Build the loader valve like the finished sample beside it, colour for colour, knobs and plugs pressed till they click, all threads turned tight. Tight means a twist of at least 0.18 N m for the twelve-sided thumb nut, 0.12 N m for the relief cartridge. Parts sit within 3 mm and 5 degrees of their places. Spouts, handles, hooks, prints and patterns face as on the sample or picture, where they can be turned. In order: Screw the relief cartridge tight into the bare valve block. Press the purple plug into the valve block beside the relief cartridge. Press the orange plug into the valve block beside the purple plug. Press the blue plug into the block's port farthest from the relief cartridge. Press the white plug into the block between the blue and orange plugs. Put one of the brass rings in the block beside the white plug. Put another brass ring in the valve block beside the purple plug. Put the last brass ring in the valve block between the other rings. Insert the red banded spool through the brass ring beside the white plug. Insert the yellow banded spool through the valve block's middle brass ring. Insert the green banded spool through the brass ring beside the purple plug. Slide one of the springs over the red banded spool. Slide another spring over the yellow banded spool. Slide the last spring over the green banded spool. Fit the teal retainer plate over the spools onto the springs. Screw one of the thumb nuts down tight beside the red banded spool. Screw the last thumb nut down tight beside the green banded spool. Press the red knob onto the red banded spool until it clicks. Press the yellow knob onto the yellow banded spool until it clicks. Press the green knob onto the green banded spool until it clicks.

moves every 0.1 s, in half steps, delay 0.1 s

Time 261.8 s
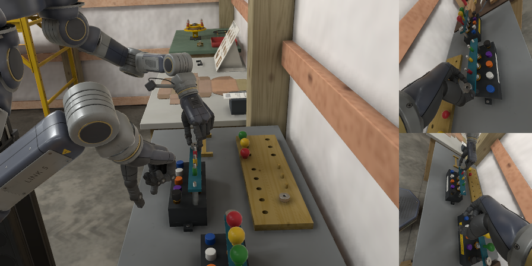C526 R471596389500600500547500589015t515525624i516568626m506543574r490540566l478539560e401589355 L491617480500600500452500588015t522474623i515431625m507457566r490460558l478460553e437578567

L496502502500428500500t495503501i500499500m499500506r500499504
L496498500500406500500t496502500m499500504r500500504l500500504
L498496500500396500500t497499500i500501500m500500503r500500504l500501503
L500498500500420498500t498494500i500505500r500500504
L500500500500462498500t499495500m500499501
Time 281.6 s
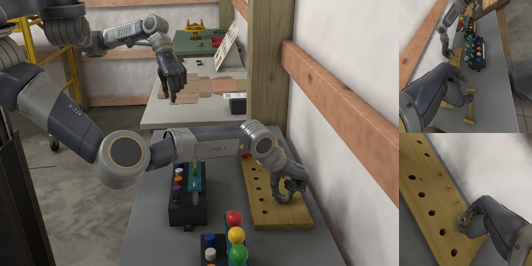C526 R550640445500600500586500550012t515527624i515565625m506544570r490540561l479539556e459580394 L471595524500600500453500588021t515478624i515428625m506457574r490459566l479461560e397563585

R496496500m500500497r500500497l500500498
R496478500m500500497l500501498
R492458496500498500500m500500497r500501498l500501498
R470442492500492498500
R444440486500484500500e476508446
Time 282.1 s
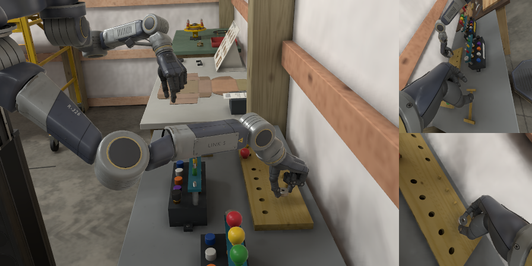C526 R549634445500600500586500551013t515526624i515565625m507544565r491541558l479540552e459580393 L471596524500600500453500588021t515478624i515428625m506457574r490459566l479461560e397563585

R422446482500478500500t501510498i501491498m500501499r499501499l500501499e464514440
R412452478502476500500t501512497i502489497m500501499e456520444
R406456478502476502500t501514497i502487496m500501499r499501499e452522450
R404460478500476502500t501515496i502485495r500501499e452520456
R404462480500476502500t502517496i503484495m500500499e452516462
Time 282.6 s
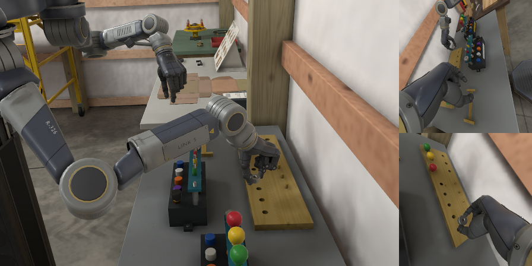C526 R527620440501600500574499567013t515527624i515564625m507545563r490542557l478541551e449585378 L471595524500600500453500588021t515478624i515428625m506457574r490459566l479461560e397563585

R404462480500476502500t502518495i503483495r500501499e452514466
R404464480500476502500e452512468
R404466478500478502500t502517495e452512472
R406474478500478502500e450514476
R414486480500478502500
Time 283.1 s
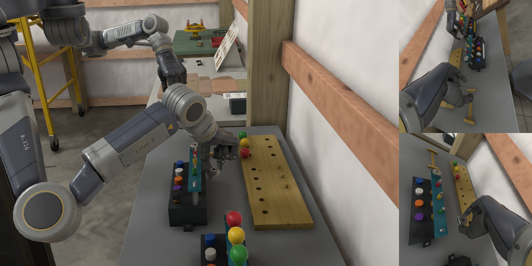C526 R502610435502600500558499581012t515528624i516564626m507545563r490543556l478541551e434589368 L471595524500600500453500588021t515478624i515428625m506457574r490459566l479461560e397563585

R442506488500484502500
R470522494500492502500
R490518498
R496506500
R498500500t501512497i501488496
